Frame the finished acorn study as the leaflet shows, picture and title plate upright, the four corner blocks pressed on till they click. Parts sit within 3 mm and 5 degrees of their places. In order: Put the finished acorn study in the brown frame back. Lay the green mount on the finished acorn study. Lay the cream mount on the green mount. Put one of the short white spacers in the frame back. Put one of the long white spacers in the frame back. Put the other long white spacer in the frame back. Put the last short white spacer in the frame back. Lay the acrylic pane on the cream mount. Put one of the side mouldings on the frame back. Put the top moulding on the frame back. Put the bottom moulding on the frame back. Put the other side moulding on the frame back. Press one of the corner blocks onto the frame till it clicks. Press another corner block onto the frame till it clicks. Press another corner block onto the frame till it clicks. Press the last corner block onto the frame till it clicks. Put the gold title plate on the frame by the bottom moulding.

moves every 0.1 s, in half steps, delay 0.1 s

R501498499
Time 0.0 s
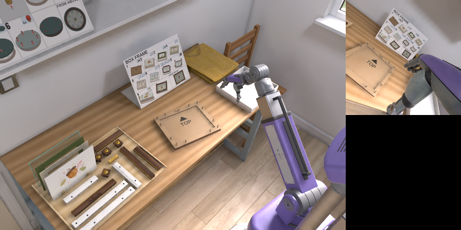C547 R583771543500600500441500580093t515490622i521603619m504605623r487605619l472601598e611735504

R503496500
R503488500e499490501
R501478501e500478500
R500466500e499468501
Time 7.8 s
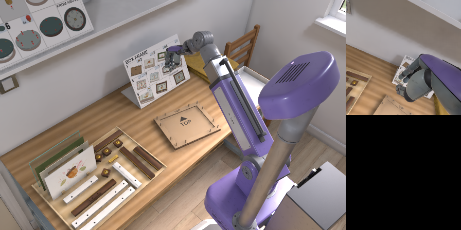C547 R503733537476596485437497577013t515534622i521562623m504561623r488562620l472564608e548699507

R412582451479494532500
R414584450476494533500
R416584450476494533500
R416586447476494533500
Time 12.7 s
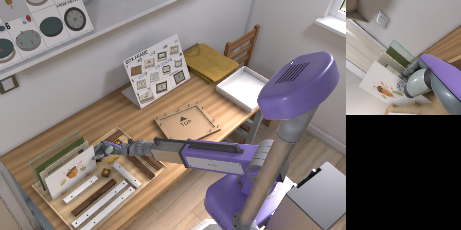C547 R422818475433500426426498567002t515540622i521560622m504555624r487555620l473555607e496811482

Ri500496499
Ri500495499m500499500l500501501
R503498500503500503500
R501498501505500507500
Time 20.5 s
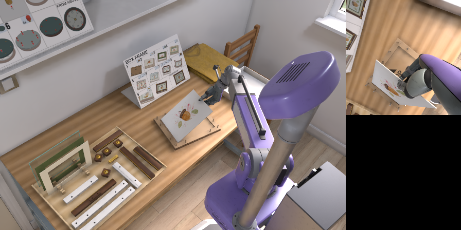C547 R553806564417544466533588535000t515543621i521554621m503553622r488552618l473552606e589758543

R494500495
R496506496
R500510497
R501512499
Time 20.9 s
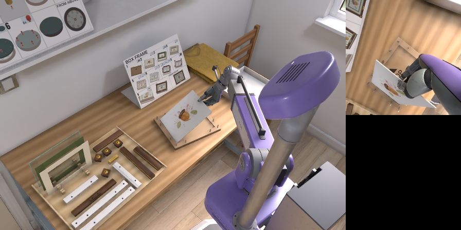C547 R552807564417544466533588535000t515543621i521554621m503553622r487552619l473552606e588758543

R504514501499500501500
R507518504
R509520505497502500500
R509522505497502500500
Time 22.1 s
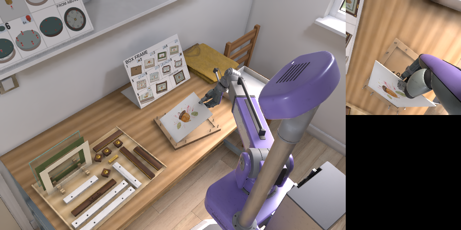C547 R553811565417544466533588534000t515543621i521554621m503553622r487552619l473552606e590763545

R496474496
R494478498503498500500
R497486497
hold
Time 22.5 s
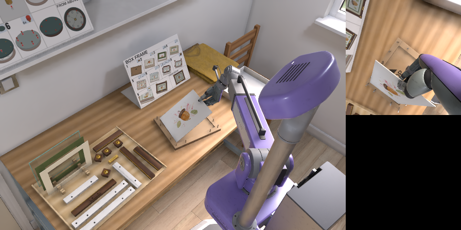C547 R552806564417544466533588535000t515543621i521554621m504553622r488552619l473552606e588758544

hold
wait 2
R502498494
R504500487
R504504490
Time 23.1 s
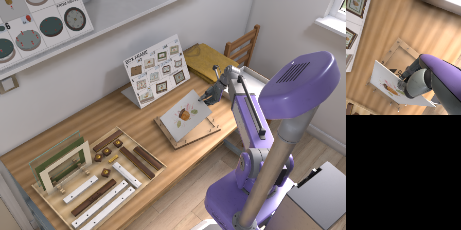C547 R552806564417544466533588535000t515543621i521554621m504553622r488552619l473552606e588758543

R501508496
R501510499
R501510499
R501510499
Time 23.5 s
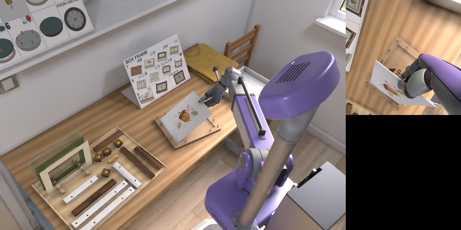C547 R553808563417544466533588535000t515543621i521554621m504553622r488552619l473552606e589759542

R500512500
R500514503496500499500
R502516507494500498500
R502518510493500496500
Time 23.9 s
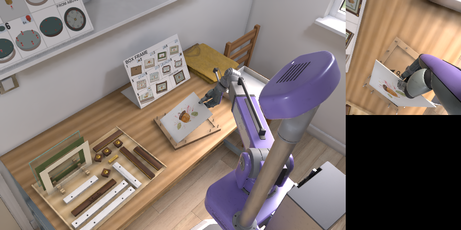C547 R553810564417544466533588534000t515543621i521554621m504553622r488552619l473552606e589761543

R503516508493500496500
R502510504
hold
hold
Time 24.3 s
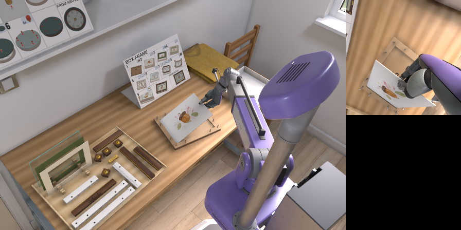C547 R554813565418544464535589530000t515543621i521554621m504553622r488552619l473552606e589764547

hold
R501508501502500491500t500516493i499488496m500496498r500498499
R506518502505502483500t500499500i500499500m500501500r500501500
R507524504506502476500i500501500l500501500
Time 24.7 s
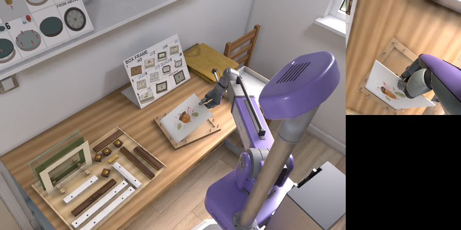C547 R555815566420548464538587531000t515542621i521554621m504554622r488553619l473552606e588764547

R506526502506502476500m500501500r500501500
R503528503506500476500t500500499i500501500m500501500r500501500l500501500
R501528501506502476500i500501500m500502500r500501500l500501500
R500528500506502476500t500496499i500505501m500505500r500505500l498505500
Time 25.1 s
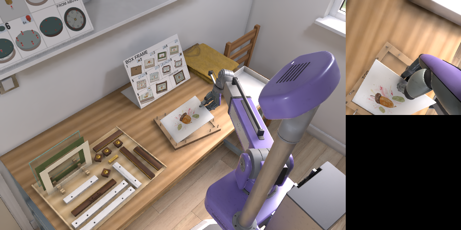C547 R556821567428561467552579534001t515539621i521555621m504555622r488554619l472555607e583765546

R499530499506502476500t500492500i500509502m500509500r500507500l501507501
R497532500506502476500t500487500i500514501m500511500r500512500l500516501
R497532500507502474500t500487501i500511501m500511501r500508500l502519500
R496532499506502476500t500493501i500506500r500509500l501516499
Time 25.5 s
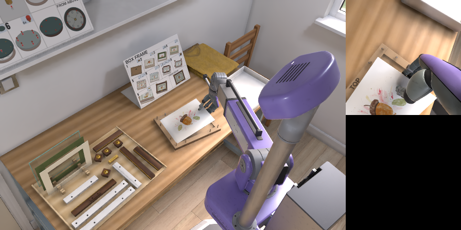C547 R556828567439574471564568536022t515529621i521567623m504565622r488564619l472567608e576767544

R496530499506502478500m500503500l501509499
R504524504505500486500l499500500
R515518508l499496501
R520510510l500494501
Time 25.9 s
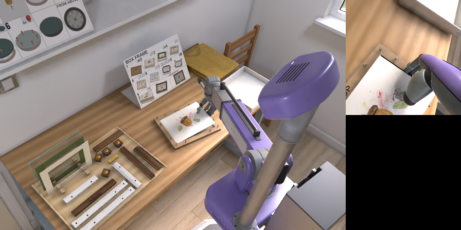C547 R557834568449582474572557538031t515525622i521571623m504570623r488570619l472578607e569771543

R519502509
R519498509l500497500
R520496510
R522494511
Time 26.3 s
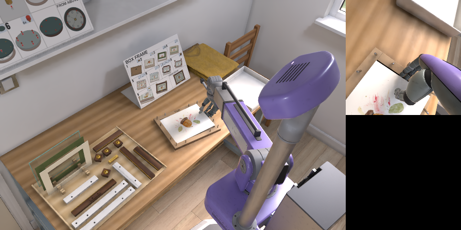C547 R561835570449582474572557538031t515525622i521570623m504570623r488570619l473572608e572773545

R522488511
R519474509
R515464508
R510472504
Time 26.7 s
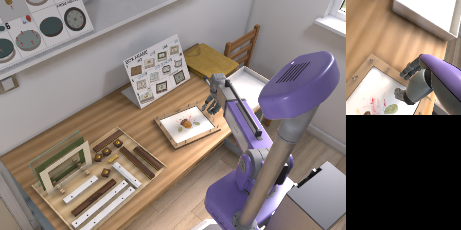C547 R565831572449582474572557538031t515525622i521570623m504570623r488570619l472572608e576771547

R504486501
hold
hold
hold
R499480499t500504500i500496500m500497500r500497500l500495500
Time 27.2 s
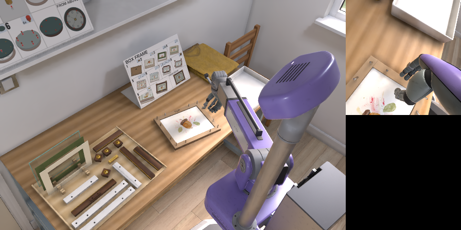C547 R565829573449582474573557538031t515525622i521570623m504570623r488570619l472572608e577768547

R490462502501498501500t500506500i500494500m500496500r500495500l500493500
R457458510509492508500i500494500m500496500l500493500
R419468516515484516500t500505500i500494500m500496501r500495500
R389480516520478520500t500504500m500496501r500496500
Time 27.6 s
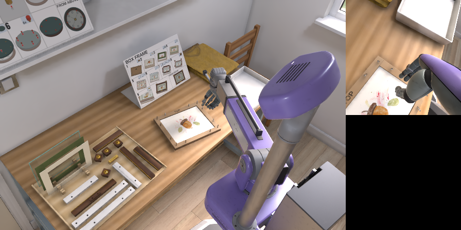C547 R560822574447581475569558543020t515530622i521565623m504566623r488566619l472565608e575763547

R373488516523476526500t501507498i500495499m500499499
R365494511524474527500t500501500i500499500m500498500r500499500
R364496505523474528500
R364496496523474528500m500498500
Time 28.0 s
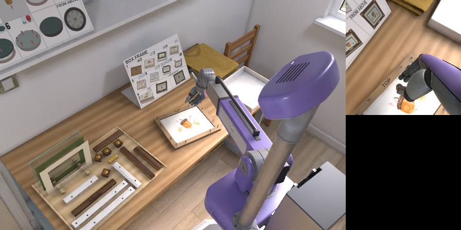C547 R533820577439575477550560562012t515535621i521561622m504563623r488563619l472564608e562763545

R365496489522476530500t500499500i500501500
R367496481520476531500
R367496475520474531500
R371496468520474531500
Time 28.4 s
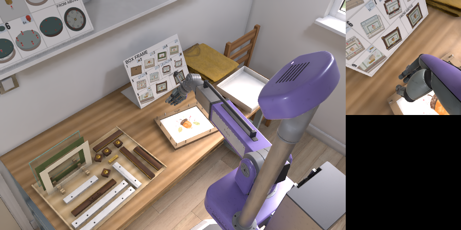C547 R506819574429565474526558577013t515533622i521562623m504562623r488563619l472564608e548767541

R370496459519474533500
R374496452516474533500
R377498446516474533500
R380496439516474533500
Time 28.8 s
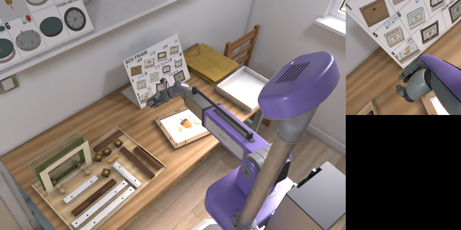C547 R479818565422553467498551586013t515533622i521562623m504561623r488563619l472564608e535774535

R383496430515474535500
R388496424513474536500
R393498418513474536500
R400498411511474536500
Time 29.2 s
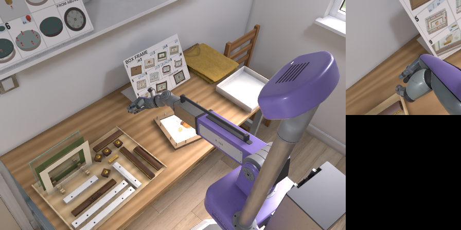C547 R455817550418538457471538588013t515533622i521562623m504561623r488563619l472564608e522783528

R407498403511472536500
R413496399509472538500
R419498393508472539500
R427498387508472539500
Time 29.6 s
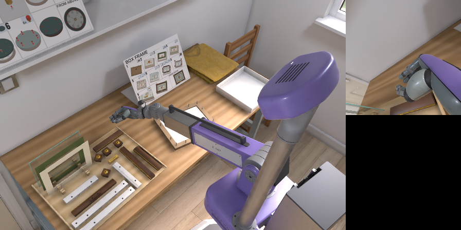C547 R436816530420521443447522582013t515533622i521562623m504561623r488563619l472564608e510793519

R434498385506472538500
R443500387505474537500
R450502394503478532500
R457508416501486520500
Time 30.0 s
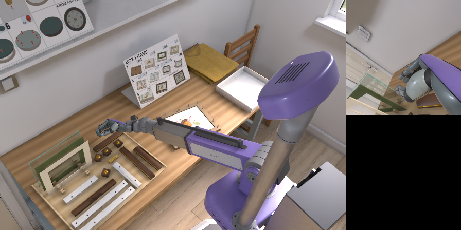C547 R423816506429505430430503571013t515533622i521562623m504561623r488563619l472564608e498805508

R462512437501492511500
R468514455
R475512467
R486506482
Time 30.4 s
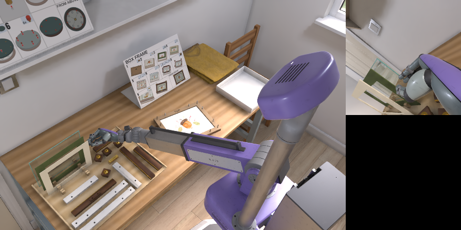C547 R415818494432500426426497568014t515533622i521562623m504561623r488563619l472564608e489811500

hold
R501498499
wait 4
R504496501
hold
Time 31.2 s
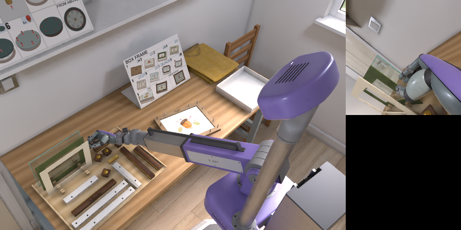C547 R414819492432500426426497568014t515533622i521562623m504561623r488563619l472564608e487812498

hold
hold
R494496492
R486496482
R480496477
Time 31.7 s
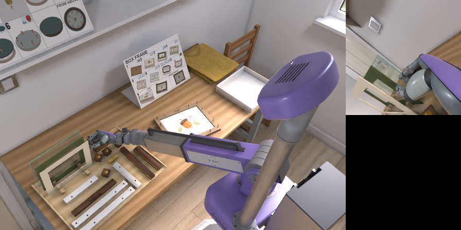C547 R413819491432500426426497568013t515533622i521562623m504561623r488563619l472564608e487812498

R482498478
R485498481
R488498484
R495496490
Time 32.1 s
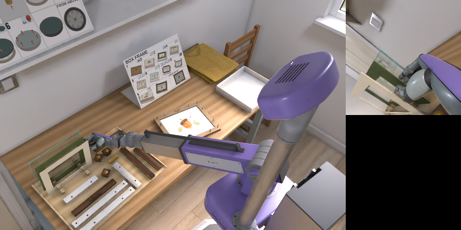C547 R409819487432500426426497568013t515533622i521562623m504561623r488563619l472564608e483812494

hold
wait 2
Rt500503500i500497499m500497500r500497500l500498500
Rt500505500i500495499m500496500r500496500l500496500
Ri500497499m500496500r500495500
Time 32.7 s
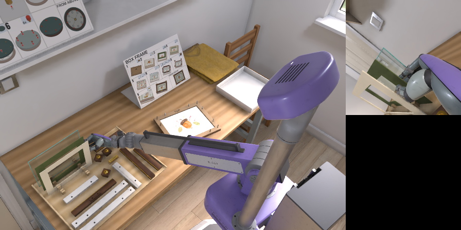C547 R409819486432500426426497568011t515534622i521560622m504560623r488561619l472563608e483812493

Rt500504500i501500500m500495500r500495500l500496500
Rt500504500i500499500m500496500r500495500l500496500
Rt500504500i500496499m500495500r500495500l500496500
Rt500504500i500495499m500496500r500496500l500495499
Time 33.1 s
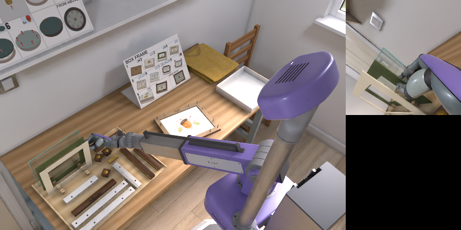C547 R409819486432500426426497568002t515539622i521558622m504555623r488555619l472558608e483812493

Rt500499500i500496499m500501500r499500500
R501498499t501507497m500498499r500498499l500496499
Rt503521490i499491497m501493497r501496499l500497500
Rt505533481i499484494m501489495r501495498
Rt505535478i499482492m501488494r501494498l501499500
